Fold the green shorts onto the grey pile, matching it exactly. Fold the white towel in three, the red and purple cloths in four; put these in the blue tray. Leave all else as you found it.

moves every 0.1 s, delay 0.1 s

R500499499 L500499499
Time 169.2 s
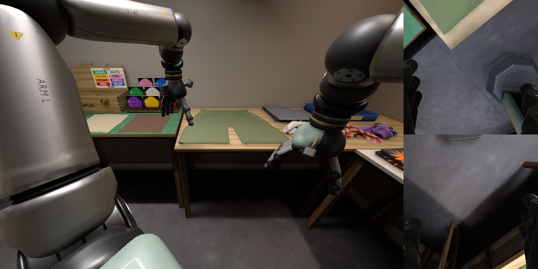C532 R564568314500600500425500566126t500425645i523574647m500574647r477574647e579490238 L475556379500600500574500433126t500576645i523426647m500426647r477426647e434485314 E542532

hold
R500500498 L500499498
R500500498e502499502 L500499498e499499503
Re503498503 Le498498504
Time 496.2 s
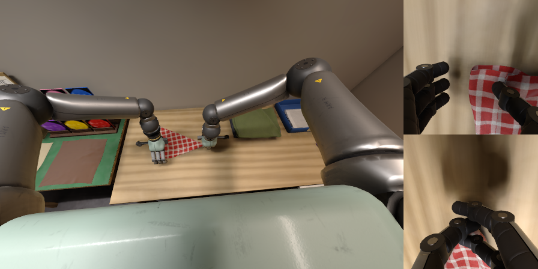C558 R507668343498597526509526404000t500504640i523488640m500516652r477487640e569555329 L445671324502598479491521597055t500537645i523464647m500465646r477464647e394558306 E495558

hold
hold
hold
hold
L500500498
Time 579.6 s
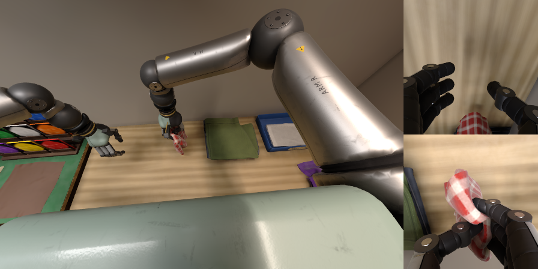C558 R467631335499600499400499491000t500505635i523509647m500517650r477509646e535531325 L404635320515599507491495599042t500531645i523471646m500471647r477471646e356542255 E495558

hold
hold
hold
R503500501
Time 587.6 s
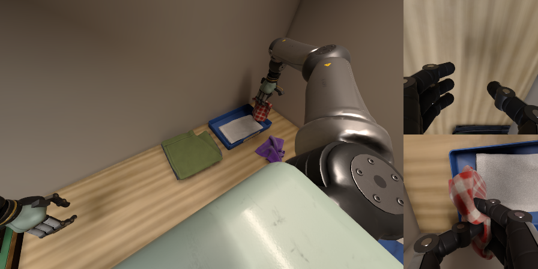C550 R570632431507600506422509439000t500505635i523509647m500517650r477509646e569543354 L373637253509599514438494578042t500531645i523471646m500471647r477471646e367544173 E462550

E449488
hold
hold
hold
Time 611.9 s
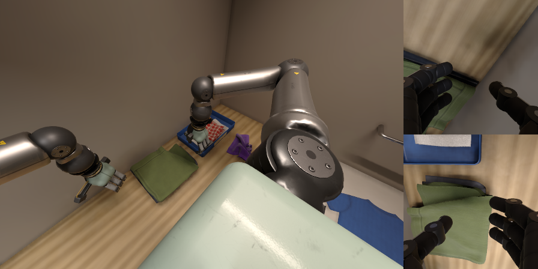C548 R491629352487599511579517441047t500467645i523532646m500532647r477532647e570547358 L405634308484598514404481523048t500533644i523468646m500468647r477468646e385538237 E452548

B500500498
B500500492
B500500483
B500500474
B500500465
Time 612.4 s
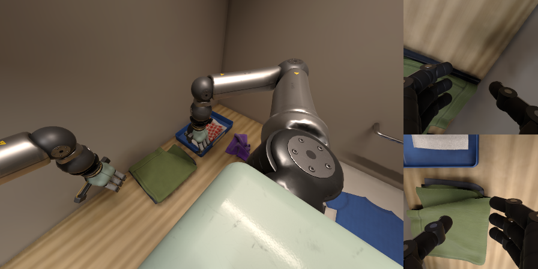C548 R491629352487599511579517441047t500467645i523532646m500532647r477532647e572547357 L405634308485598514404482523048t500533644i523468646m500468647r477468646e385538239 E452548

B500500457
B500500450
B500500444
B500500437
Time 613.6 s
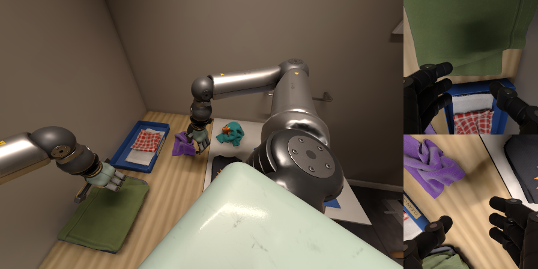C548 R491629352487599511579517441047t500467645i523532646m500532647r477532647e574547355 L405634308484598514404482523048t500533644i523468646m500468647r477468646e385538241 E452548

B500500422
B500500425
B500500429
B500500435
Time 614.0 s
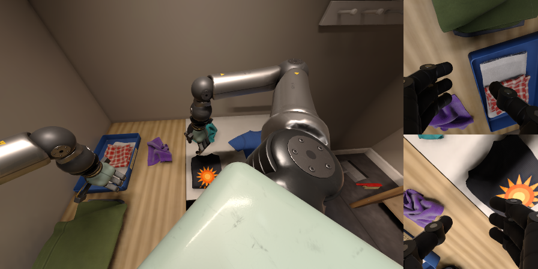C548 R491629352487599511579517441047t500467645i523532646m500532647r477532647e573547356 L405634308484598514404481523048t500533644i523468646m500468647r477468646e385538240 E452548

B500500440
B500500447
B500500454
L500499498 B500500462
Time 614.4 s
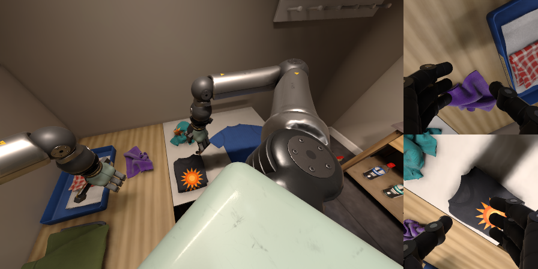C548 R491629352487599511579517441047t500467645i523532646m500532647r477532647e572547356 L405634308484598514404481523048t500533644i523468646m500468647r477468646e385538239 E452548

B500501471
B500501480
B500500488
hold
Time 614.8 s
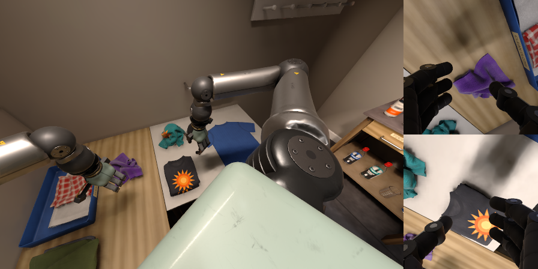C548 R491629352487599511579517441047t500467645i523532646m500532647r477532647e570547357 L405634308484598514404481523048t500533644i523468646m500468647r477468646e385538238 E452548

hold
hold
hold
E506501
E525504
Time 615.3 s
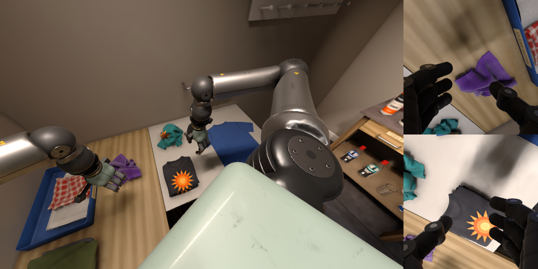C548 R491629352487599511579517441047t500467645i523532646m500532647r477532647e570547358 L405634308484598514404481523048t500533644i523468646m500468647r477468646e385538237 E452548

E557509
E590515
E616520
E628522
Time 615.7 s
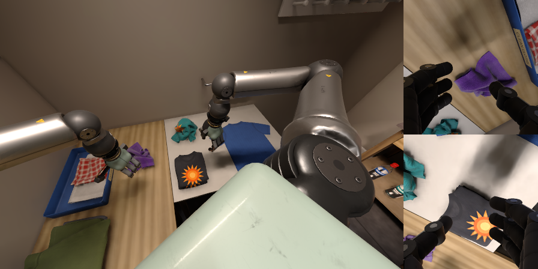C550 R522628351490599514562517423047t500467645i523532646m500532647r477532647e599546336 L427633330488598518413481546048t500533644i523468646m500468647r477468646e390537266 E466550

E623521
E602517
E568511
hold
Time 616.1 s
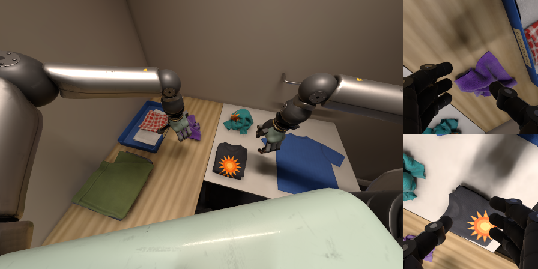C555 R576627327498599517517517403047t500467645i523532646m500532647r477532647e637545277 L483632354498598521446481582048t500533644i523468646m500468647r477468646e420535316 E495555

hold
hold
hold
hold
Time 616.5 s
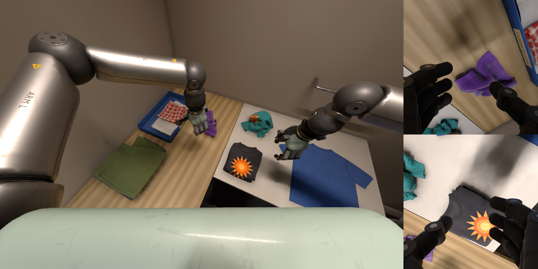C556 R583627320499599517509517402047t500467645i523532646m500532647r477532647e640545265 L493632355500598521453481586048t500533644i523468646m500468647r477468646e427535323 E500556

hold
R508498512501497498500 L499509509498500500500m500501500
R516496526502495496500 L499519520496499500500t500499500
R520496532502494496500 L499524525495499500500t500496500i500502500m500502500r500502500
R520497532501494496500 L499524525496500500500t500499500i500501500r500501500
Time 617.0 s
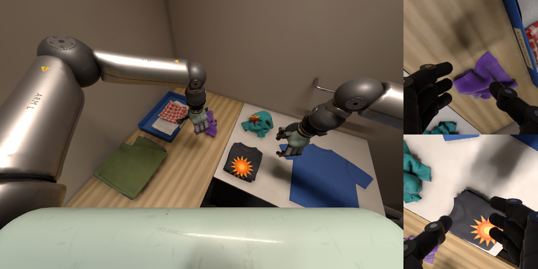C556 R588626328502598519515518403047t500467645i523532646m500532647r477532647e640544268 L493637361500599517452485587047t500533644i523468646m500469647r477468646e431540324 E500556

R519496530502494495500e495491512 L499524523496500500500t500498500
R519495530502494495500e494491514 L499522523496499499500t500494499i500504500m500504500r500503500
R520495530502494495500e495494512 L499522523496499499500t500500501i500501500m500501500r500501500
R519497529502494496500e493497514 L499522522496500500500
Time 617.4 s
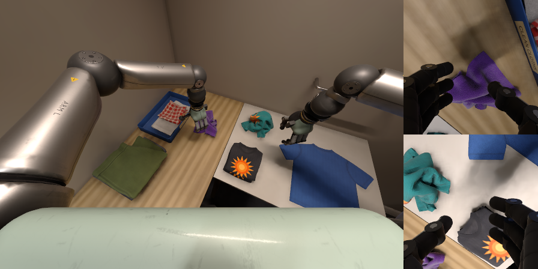C556 R597625342506598520525518405047t500467645i523532646m500532647r477532647e637542272 L493648372500599510452491587041t500529644i523471646m500471647r477470646e439548325 E500556

R517497526502495496500 L500520516496500500500m500498500
R514498521501497497500 L501516508497500499500
R511499518501497498500 L499515503497500499500m500499500
R510498517501497498500 L499514503497500499500
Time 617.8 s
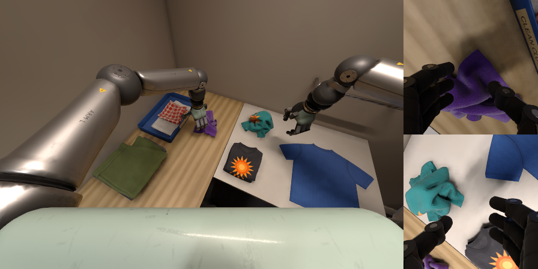C556 R604624353509597522532518407047t500467645i523532646m500532647r477532647e635541276 L493656378501600504452497588044t500531645i523471646m500470647r477470646e448554324 E500556

R511498517501497497500 L499515504497500499500
R512499518501497497500 L500515504497500499500
R512499519501497498500 L499515504497500500500
R511499517501497498500 L499514503497500500500
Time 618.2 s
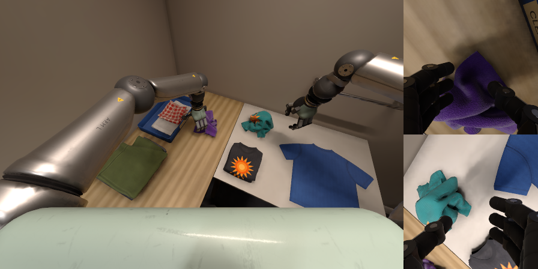C556 R610624361511596524537518409047t500467645i523532646m500532647r477532647e633541280 L493663380502600498452502588044t500531645i523471646m500470647r477470646e459562321 E500556

R507499511 L500509501
R503499506 L500506499
R501498504 L498506498
R501498504 L498506497
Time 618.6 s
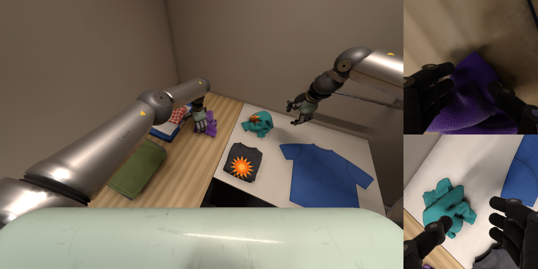C556 R613624366512596525539518410047t500467645i523532646m500532647r477532647e631540283 L493668381502600496452504588044t500531645i523471646m500470647r477470646e466568318 E500556

R502498504 L498506497
R502499503 L498506497
R501499502
hold
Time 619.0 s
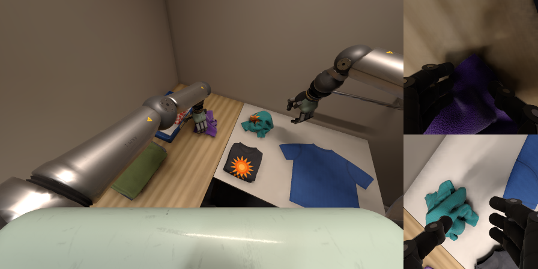C556 R614624368512596525539518410047t500467645i523532646m500532647r477532647e631540284 L493671381502600496452504588044t500531645i523471646m500470647r477470646e468570316 E500556

hold
hold
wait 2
R498499498
hold
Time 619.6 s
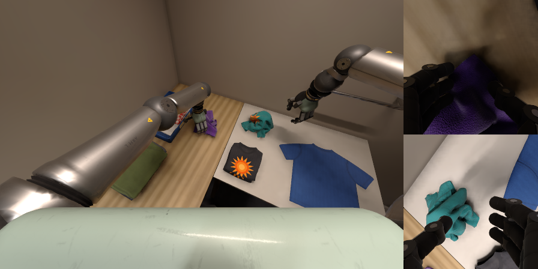C556 R614624368512596525539518410047t500467645i523532646m500532647r477532647e631540284 L493671381502600496452504588044t500531645i523471646m500470647r477470646e468570316 E500556

hold
R499498499
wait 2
L498499497
L498501496
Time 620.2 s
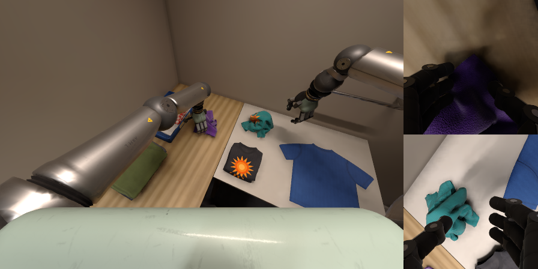C556 R614624368512596525539518410047t500467645i523532646m500532647r477532647e631540284 L493671382502600496452504588044t500531645i523471646m500470647r477470646e468570316 E500556

L499502496
L499502497
L499502497
L498502496
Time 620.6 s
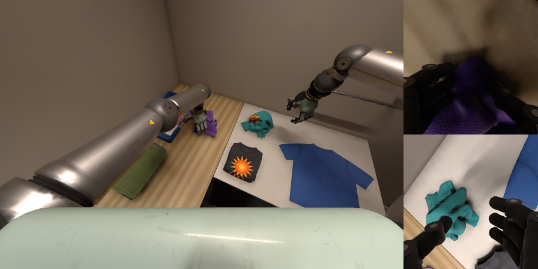C556 R614624368512596525539518410047t500467645i523532646m500532647r477532647e631540284 L493673381502600496452504588044t500531645i523471646m500470647r477470646e469572316 E500556

L498502496t500500499
L498503496
L498503496
Lt500501500
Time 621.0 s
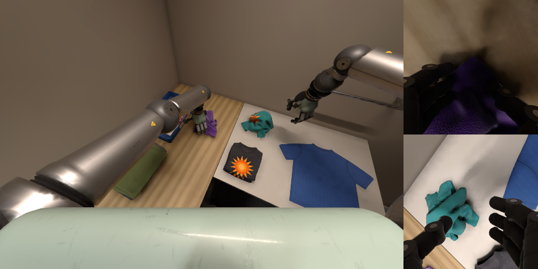C556 R614624368512596525539518410047t500467645i523532646m500532647r477532647e631540284 L493674382501600497452503588043t500531644i523471646m500470647r477470646e470573316 E500556

hold
Lr500500501
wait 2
Lt500498501i500503500m500503500r500503500
Lt500496501i500504500m500505500r500506500
Li500504500
Lt500496500i500504500m500505500r500506500
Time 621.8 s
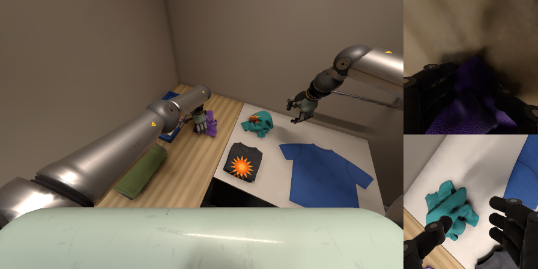C556 R614624369512596525539518410047t500467645i523532646m500532647r477532647e631540284 L493673382501600497452503588039t500530645i523474646m500473647r477474647e470573316 E500556

L499502495499500499500t500495500i500504500m500505500r500506500
Li500504500m500505500r500506500
Lt500495500i500504500m500505500r500506500
Lt500495500i500504500m500505500r500506500
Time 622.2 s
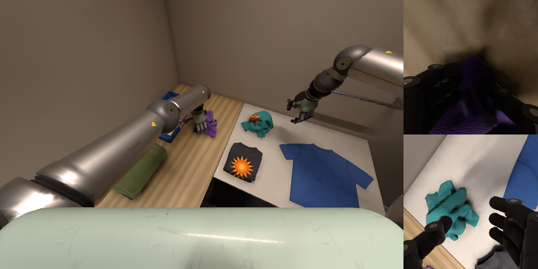C556 R614624368512596525539518410047t500467645i523532646m500532647r477532647e631540284 L494673382502600497452503588030t500526645i523478646m500478647r477480647e470573316 E500556

Li500504500m500505500r500506500
Lt500496500i500504500m500505500r500506500
Lt500496500i500504500m500505500r500506500
Lt500496500i500504500m500505500r500506500
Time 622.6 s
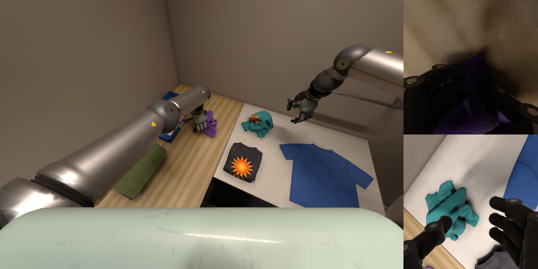C556 R614624368512596525539518410047t500467645i523532646m500532647r477532647e631540284 L494673382502600497452504588022t500523645i523483646m500484647r477486647e470573316 E500556

Lt500496500i500504500m500505500r500506499
Lt500496500i500504500m500505500r500506499
Lt500496500i500504500m500505500r500506500
Lt500496500i500504500m500505500
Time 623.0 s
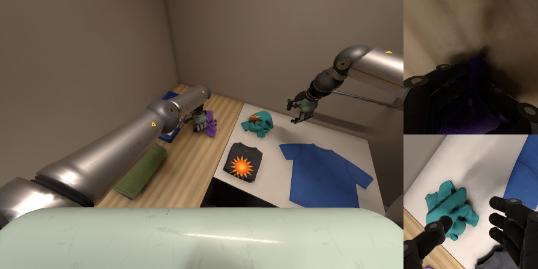C556 R614624368512596525539518410047t500467645i523532646m500532647r477532647e631540284 L494673382502600497452504588013t500519644i523487646m500489647r477492646e470573316 E500556

Li500504500m500505500r500505500
Lt500496501i500505500m500505500r500505500
Li500505500m500505500r500505500
Lt500496500i500505500m500505500
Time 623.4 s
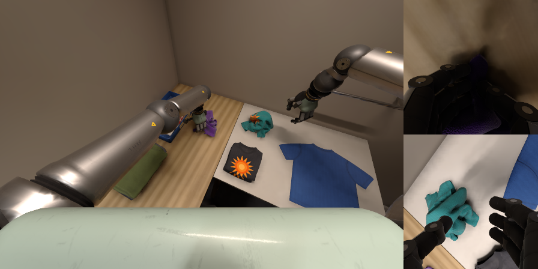C556 R614624368512596525539518410047t500467645i523532646m500532647r477532647e631540284 L494673382502600497452504588005t500517645i523492647m500494647r477497647e470573316 E500556

Lt500497500i500505500m500506500
Lt500500499i500505500
Li500505500m500502499
Lt500494498i500502499m500505498r500503499
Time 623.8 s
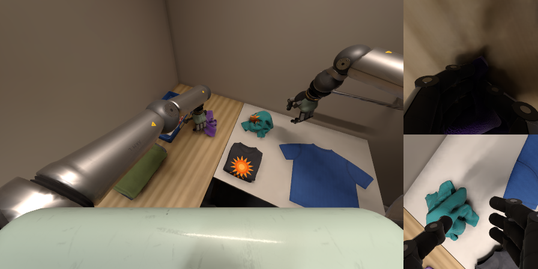C556 R614624369512596525539518410047t500467645i523532646m500532647r477532647e631540284 L494673382502600497452504588004t500517645i523497647m500496647r477499647e470573316 E500556

L497502496t500483493i500506496m500509495r500508496
Lt500474488i500510494m500514493r500512494
Lt500472486i500511494m500516492r500513493
Li500507496
Lr500507496
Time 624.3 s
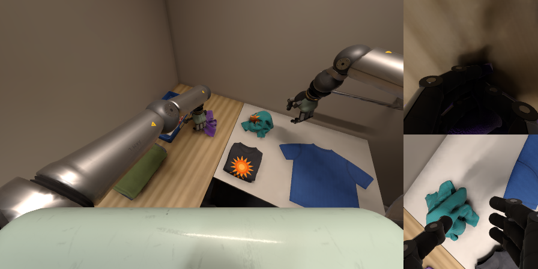C556 R614624368512596525539518410047t500467645i523532646m500532647r477532647e631540284 L494673382502600497452504588002t500514644i523507641m500494647r477507643e470572315 E500556

hold
L498502495
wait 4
L498503495
hold
L498502495
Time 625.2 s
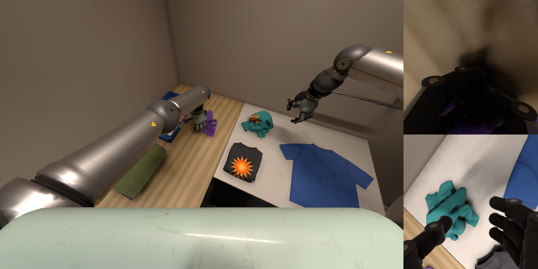C556 R614624368512596525539518410047t500467645i523532646m500532647r477532647e631540284 L494674382502600497452504588002t500513644i523508640m500494647r477509642e470573316 E500556

hold
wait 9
L495502491501498500500e486495507
L495496488503498500500e470489515
L496491488503500501500e464488513
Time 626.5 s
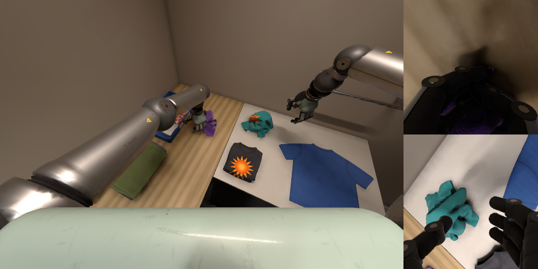C556 R614624368512596525539518410047t500467645i523532646m500532647r477532647e631540284 L493673380502600499450502587002t500513644i523508640m500493647r477509642e462570319 E500556

L496486490504500501500m500519492e464489511
L495488488506499499500
L494492485508497497500m500521491
L493496482508496496500
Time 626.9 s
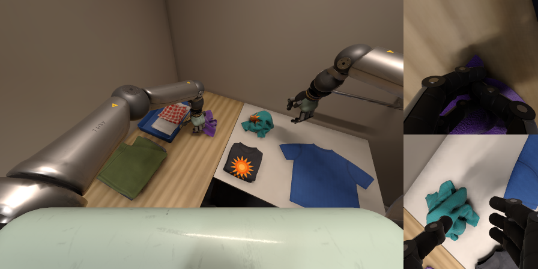C556 R614624368512596525539518410047t500467645i523532646m500532647r477532647e631540283 L491669376502600508449495586001t500510644i523508640m500492648r477510641e442565323 E500556

L493496482508496495500
L492497482508497496500i500501500m500522490
L493497482508497496500
L493498482507496496500
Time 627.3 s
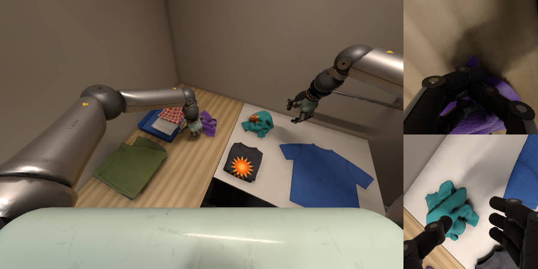C556 R614624368512596525539518410047t500467645i523532646m500532647r477532647e631540284 L489668369508598520444487582001t500510643i523509640m500491649r477510641e425565321 E500556

L493499483506497496500
L493500483505497497500
L493500484505497497500
L493499484505498497500
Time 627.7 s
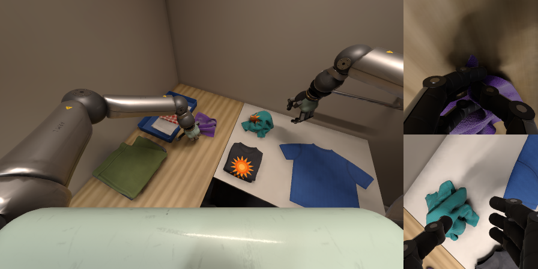C556 R614624368512596525539518410047t500467645i523532646m500532647r477532647e631540284 L486667362511595529439484577001t500509643i523509640m500491649r477510642e415567319 E500556

L492499484505498497500
L493500484505497497500
L493500484505497497500
L495500489504498498500
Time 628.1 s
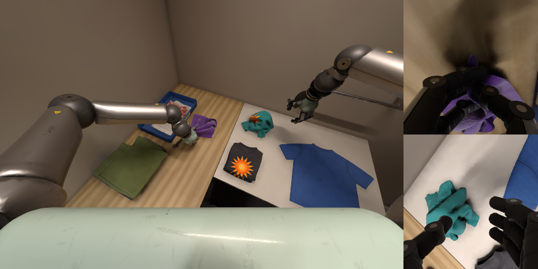C556 R614624368512596525539518410047t500467645i523532646m500532647r477532647e631540284 L484668356514592536435481574001t500509643i523509640m500491649r477510642e407569315 E500556

hold
hold
L500499499m500523490
hold
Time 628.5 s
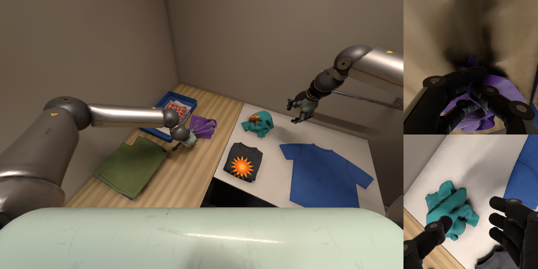C556 R614624368512596525539518410047t500467645i523532646m500532647r477532647e631540284 L483668355514591538434480573001t500509643i523509640m500491649r477510642e406569315 E500556

hold
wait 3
L500500500 B500500501
L502499500500501500500 B500500503
L504499499 B500500505
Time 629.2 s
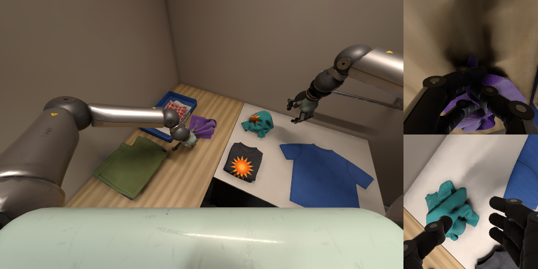C556 R614624368512596525539518410047t500467645i523532646m500532647r477532647e631540284 L484668355514591538435480573000t500508643i523509640m500490649r477510641e406569315 E500556

L505499499500501500500 B500500506
L506500500500502500500 B500500507
L508499500 B500500509
L509499500500502500500 B500500510
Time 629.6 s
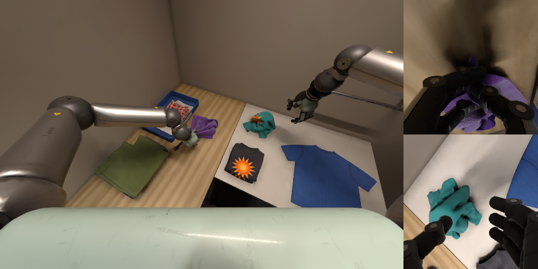C556 R614624368512596525539518410047t500467645i523532646m500532647r477532647e631540284 L486668355515592537436480575000t500508643i523509640m500490649r477510641e408570315 E500556

L509499500500502500500e509498504 B500500511
L511499500501502500500e510499504 B500500513
L512499500501503500500e511500504 B500500514
L513500500500503500500 B500500515
